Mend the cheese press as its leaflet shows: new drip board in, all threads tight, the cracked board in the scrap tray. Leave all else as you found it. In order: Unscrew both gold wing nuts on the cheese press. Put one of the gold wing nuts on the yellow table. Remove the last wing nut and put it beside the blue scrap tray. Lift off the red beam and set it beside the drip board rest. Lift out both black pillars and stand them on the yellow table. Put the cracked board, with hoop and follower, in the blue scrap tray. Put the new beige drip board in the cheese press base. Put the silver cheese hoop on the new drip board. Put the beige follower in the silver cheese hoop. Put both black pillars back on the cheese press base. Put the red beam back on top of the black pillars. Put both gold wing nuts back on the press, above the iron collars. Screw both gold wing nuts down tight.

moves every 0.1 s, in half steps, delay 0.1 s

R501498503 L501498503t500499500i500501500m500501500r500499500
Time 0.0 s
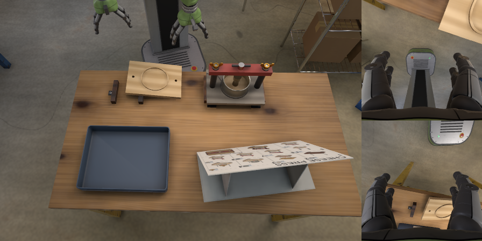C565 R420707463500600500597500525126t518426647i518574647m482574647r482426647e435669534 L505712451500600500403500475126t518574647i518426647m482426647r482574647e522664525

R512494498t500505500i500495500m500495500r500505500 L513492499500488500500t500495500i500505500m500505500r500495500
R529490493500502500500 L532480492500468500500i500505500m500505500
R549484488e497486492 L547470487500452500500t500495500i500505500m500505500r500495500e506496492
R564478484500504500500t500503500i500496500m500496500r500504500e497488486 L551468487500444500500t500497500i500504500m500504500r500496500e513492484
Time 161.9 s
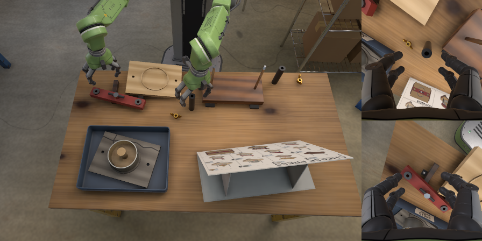C565 R420712403485599500586513549079t519452646i518548647m482548647r482452647e447659481 L506708376488599494585513550079t518548647i518453647m482452647r482548647e536658454

R558520584 L443526547500502500500
R558522584503502499500 L446540544
R557524581 L457556534
R556522577 L471564522
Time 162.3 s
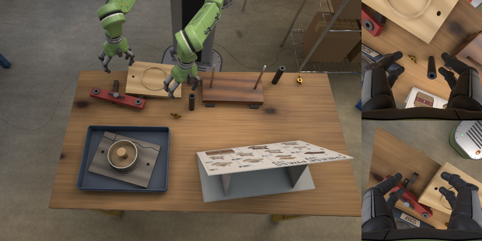C565 R432716421485599500586513549079t519452646i518548647m482548647r482452647e453666499 L494715386489599494586513549079t518548647i518452647m482452647r482548647e532663460

R548518566 L486558513
R536512553500502500500 L497544507
R522506529 L500522504
R509502510
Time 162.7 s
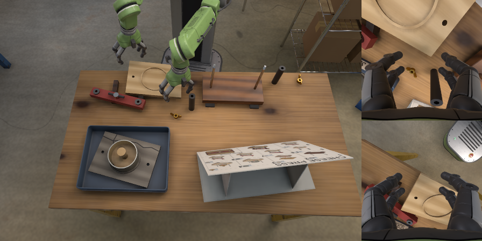C565 R441719433484599500587514548079t519452646i518548647m482548647r482452647e456669510 L491726388489599494586513549079t518548647i518452647m482452647r482548647e532665461

hold
L500500500
hold
hold
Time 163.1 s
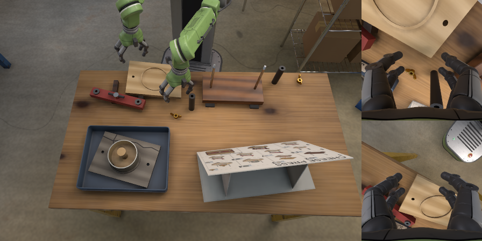C565 R442720433485599500587513548079t519452646i518548647m482548647r482452647e456669510 L491727388488599494586513549079t518548647i518452647m482452647r482548647e532665461

hold
hold
hold
R503500503 L504498502
hold
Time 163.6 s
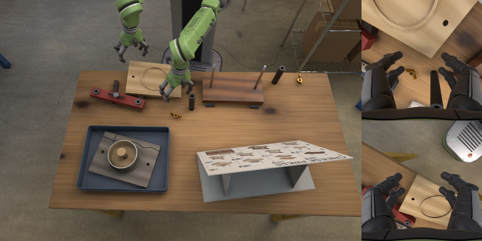C565 R442720433485599500587513548079t519452646i518548647m482548647r482452647e456669510 L491727388488599494586513549079t518548647i518452647m482452647r482548647e532665462

hold
hold
R503516503500498500500 L502516505
R502534505 L504532506498502499500
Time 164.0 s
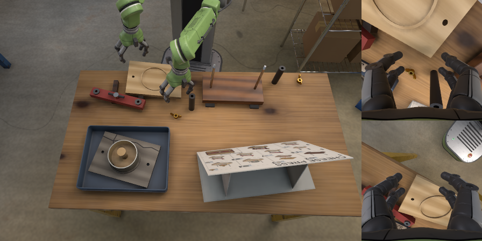C565 R442721434485599500586513548079t519452646i518548647m482548647r482452647e456669510 L491728388488599494586513549079t518548647i518452647m482452647r482548647e532665462

R500542504 L504540506
R500538504 L501536503
R501528503 L501530503
R502520501 L499520502
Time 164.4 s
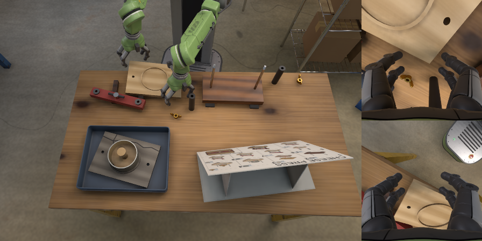C565 R442729434485599500586513549079t519452646i518548647m482548647r482452647e456672511 L491736389489599494586513548079t518548647i518452647m482452647r482548647e532666462

R504510500 L498510506
R508502497500498500500 L494500508
R512500492 L492500514
R514500488500500500500 L487500516
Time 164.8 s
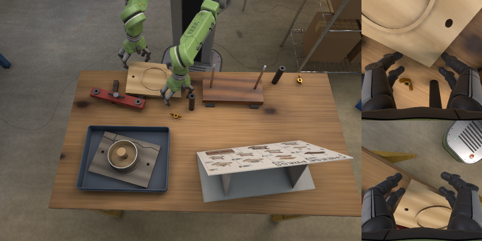C565 R443731433485599500586513549079t519452646i518548647m482548647r482452647e456672510 L490737390489599493586513549079t518548647i518452647m482452647r482548646e532666462

R514500487 L486500518
R517498486 L485500520
R517496486r500506500 L485500520
R514494487m500495500r500510501 L486500518t501494500i500504500
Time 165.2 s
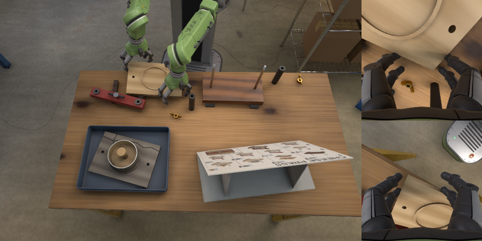C565 R446732431484599502586513550079t519452646i518548647m482552646r482442646e457672508 L488737391489599492586513549090t518554646i518448647m482452647r482548647e531668464

R512494488r500514501 L488500519i500503500m500501500r500498500
Rm500492500r500517501 L488500517t501488501i500509501m500507500r500492500
Rr500519501 Lt501484500i500515500m500513499r500486499
Rm500491500r500521501 Lt501479499i500522499m500519498r500481498
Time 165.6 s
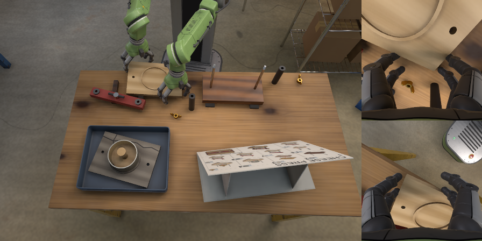C565 R446732431484599502586513550079t519452646i518548647m482553646r482441645e457672507 L488737392489599492586513550091t517555646i518448647m482458647r482541646e531668465

Rm500490500r500523501 Lt501481500i500519499m500512499r500489499
R509488489497502497500m500489500r500525500 L488494517t501486500i500512500m500499500r500499500
R508478491497502492500m500488500r500527500 L488478519503502497500t501488500i500510500m500492501r500503500
R508468492497502488500m500487500r500529500 L487460520504502491500t501490500i500508500m500490501r500505500
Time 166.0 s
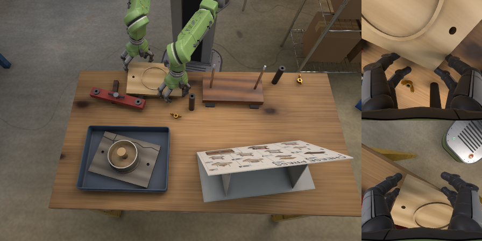C565 R446731431486599502586512550079t519452646i518548647m482553646r482442645e456672507 L488735392491599492586512550091t517555646i518448647m482465646r482538646e531667465

R505462498496502483500m500486500r500530499 L484448526504504486500t501490501i500506501m500492501r500505501
R506460502497502481500m500484500r500532499 L483446530504504486500t502491501i500505500m500494500r500505501
R506460502496502483500m500483500r500533498 L483450530504502486500i500504500m500495500r500504500
R507466499497502486500m500481500r500534498 L486460527504502491500t502491501r500503500
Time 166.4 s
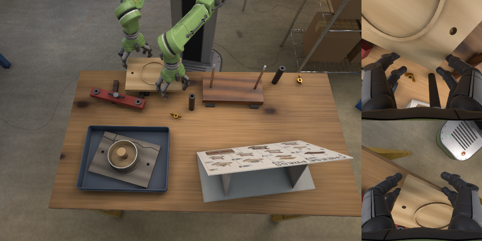C565 R445725433496600501587502550079t519452646i518548647m482554646r482444646e455670509 L488725394502600491587502550093t517556646i518447647m482457647r482543647e528665465

Rm500480500r500535497 L487478520i500504500m500497500
R510488491m500479500r500537497 L488494517i500505500m500499500
Rm500477500r500538497 Lt501488501i500508500m500503500r500498500
Rm500476500r500539496 Lt501485501i500512501m500507500r500494500
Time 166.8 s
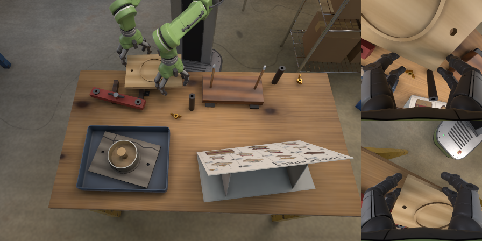C565 R445723434499600502587500550079t519452646i518548647m482555646r482445646e455670509 L488722395504600492587500550094t517557646i518447647m482455647r482545647e527664465

Rm500474500r500540496 Lt501484500i500514500m500508499r500492499
Rm500473499r500540495 Lt502485500i500512500m500505499r500495499
Rm500471499r500541494 Lt502487500i500509500m500499500r500501500
Rm500470499r500542494 Lt502488500i500508500m500496500r500503500
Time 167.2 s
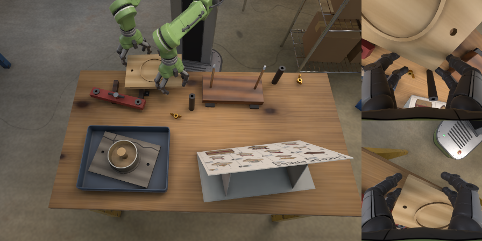C565 R445723434499600502587500549079t519452646i518548647m482555646r482446646e455670509 L488722395504600492587500550094t517557646i518447647m482462646r482539646e527664465

Rm500468498r500543493 Lt502489501i500506500m500495501r500504501
Rm500467498r500544493 Lm500495500r500504500
Rm500466497 Lt501490501i500505500
Rm500464497r500545493 Li500504500m500497500r500503500
Rm500463497r500546493
Rm500462496 Lt502488501i500507500m500501500r500499500
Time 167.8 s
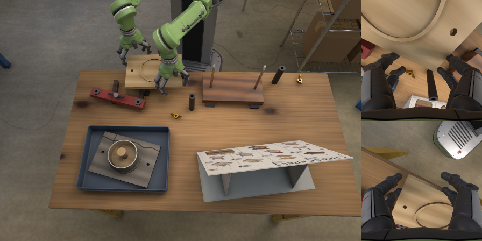C565 R445723434499600502587500549079t519452646i518548647m482555646r482446646e455670509 L488722395504600492587500550095t517557646i518446647m482455647r482545647e527664465

Rm500461496 Lt502486501i500511500m500505500r500495500
Rm500460495 Lt502483501i500514500m500509500r500491500
Rm500459495 Lt502484501m500507500r500493500
Rm500458494r500546493 Lt502487500i500510500m500501500r500499500
R513476490m500458493 L488486517t502488500i500508500m500496500r500503500
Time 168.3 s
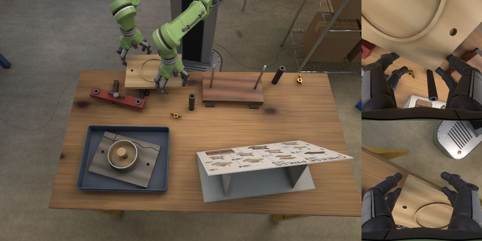C565 R445723434499600502587500550079t519452646i518548647m482554646r482446646e455670509 L488722395504600492587500550094t517557646i518447647m482462647r482539647e527664465

R513456490m500458493 L488466517504504502500t501489500i500507500m500494500r500504500
R516432489m500458493 L492442514i500506500m500495500r500504500
R520412489m500458493 L496422514t501490501i500506500m500496500r500504500
R528400486m500457493 L504410511i500505500m500497500
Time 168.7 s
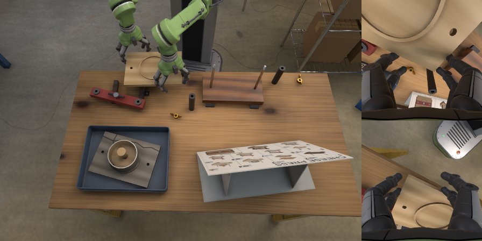C565 R445714434499600502587500550079t519452646i518548647m482552646r482445646e455666508 L488713394505600491587500550095t517557646i518446646m482457647r482543647e527662464

R538396482496504498500e505444474 L513406506504504502500e497484492
R554400475m500457493 L529410499506506502500t502489501i500507501m500501500r500499500
R569412471497506497500 L542422494506506502500t502487501i500512501m500505500r500495500
R585430465 L558442488t502485501i500515501m500508500r500492500
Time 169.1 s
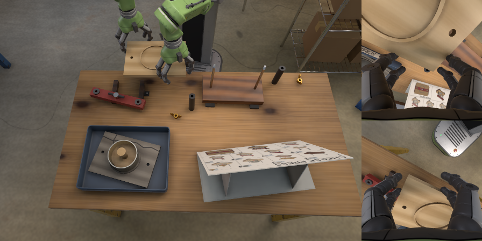C565 R452696431499600501587501549079t519452646i518548647m482551646r482445646e457655503 L495694392504599491587501549096t517556646i518444646m482455647r482545647e529657460

R599450462 L571464483506506502500t501484500i500517500r500492499
R606468461497506497500 L579482479506508502500t501486501i500514501m500503500r500497500
R609482460 L580494480t502488500i500511500m500498500r500502500
R610486458497506497500 L581500478t502489500i500510500m500495500r500504500
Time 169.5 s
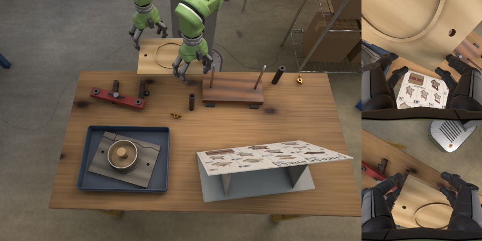C565 R471689424499600501588500548079t519452646i518548647m482551646r482445646e462651494 L513687384504600492588500548095t517556646i518445646m482462647r482538647e536653456

R609486460 L581500478503508503500t502490500i500509500m500495500r500505500
R607486459494506498500 L580500480i500508501m500495500
R607486459494506498500 L580502480t501490501i500507501r500504500
R602482461495506496500 L576502480t501491501m500497500
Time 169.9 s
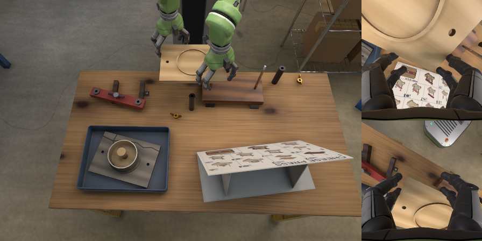C565 R492689416498600502588501547079t519452646i518548647m482550646r482445646e471650484 L533687376504600492588501547096t517556646i518444646m482457647r482543647e545652452

R595482462 L568502484504508502500t501490501i500508501m500499500r500501500
R577484468 L553502488t502486501i500513501m500505500r500495500
R559484475 L535502495t502482500i500519500m500511499r500489499
R536484483 L513502506t502479500i500523500m500514499r500486499
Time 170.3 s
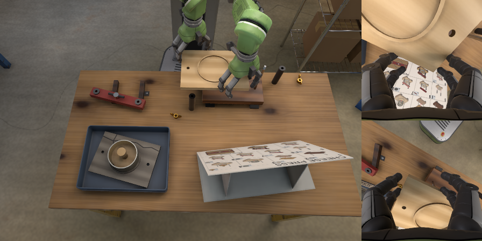C565 R509689410498600503588500547079t519452646i518548647m482550646r482445646e480649476 L550687369504600492589500546098t517557646i518443646m482457647r482543647e551650447

Lt501481500i500521500m500508499r500492499
Lt501484500i500517500m500499500r500498500
Lt501487501i500513501m500493501r500502501
R506484492494504498500 Lt502488501i500512501m500491501r500504501
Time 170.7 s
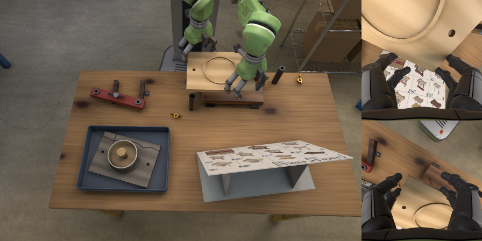C565 R511689409499600502589500546079t519452646i518548647m482550646r482445646e480649475 L552686369504600492589500547097t517556646i518443646m482466646r482538646e552650447

L484504513503506503500t502489501i500511501m500492501r500504500
Lt502489501i500510501m500494500r500504500
Re499454502 Lt502490501i500509501m500496500r500504500e497482512
R505486493 Lr500502500e497482512
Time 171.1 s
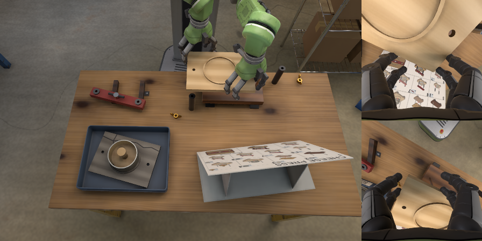C565 R511689409499600502589500546079t519452646i518548647m482550646r482445646e480645476 L553687368504600491589500546098t517557646i518443646m482457647r482543647e552649447

Lt501486501i500513501m500503500r500497500
Lt501482500i500519500m500509499r500491499
Lt501479500i500523500m500513499r500487499
Lt502481500i500521500m500509499r500492499
